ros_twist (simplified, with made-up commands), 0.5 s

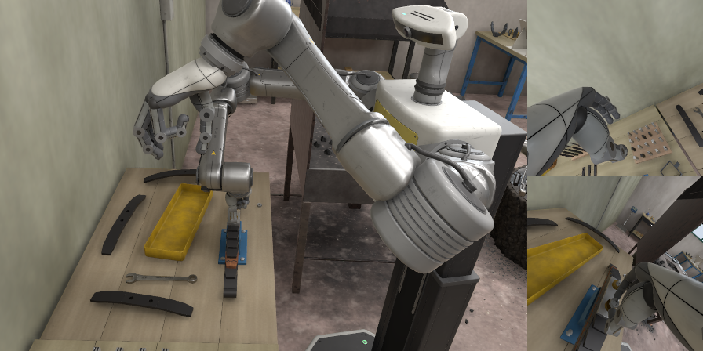R 468 -199 151, 0 0 -100, -24 -97 0, 8, tips 17 34 122, 18 69 124, 7 47 80, -11 43 71. L 621 237 622, 0 0 -100, -100 0 0, 49, tips 13 -18 134, 25 -83 135, 6 -83 135, -11 -44 71. Base. Camera 623 850 939, -19 -83 -52, -98 19 5

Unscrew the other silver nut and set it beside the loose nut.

right_twist: {linear: {x: 0.000, y: -0.003, z: 0.000}, angular: {x: -0.01, y: 0.00, z: 0.19}}
right_gripper: {position: 0.000}
right_thumb: {thumb_x: 0.000, thumb_y: 0.014, thumb_z: -0.005}
right_index: {index_x: 0.003, index_y: -0.014, index_z: -0.006}
right_middle: {middle_x: -0.001, middle_y: -0.001, middle_z: -0.006}
right_ring: {ring_x: 0.000, ring_y: 0.000, ring_z: -0.005}
left_twist: {linear: {x: 0.000, y: -0.002, z: 0.000}, angular: {x: 0.00, y: 0.00, z: 0.00}}
left_gripper: {position: 0.049}
left_thumb: {thumb_x: 0.000, thumb_y: 0.000, thumb_z: 0.000}
left_index: {index_x: 0.000, index_y: 0.000, index_z: 0.000}
left_middle: {middle_x: 0.000, middle_y: 0.000, middle_z: 0.000}
left_ring: {ring_x: 0.000, ring_y: 0.000, ring_z: 0.000}
cmd_vel: {linear: {x: 0.000, y: 0.000}, angular: {z: 0.000}}
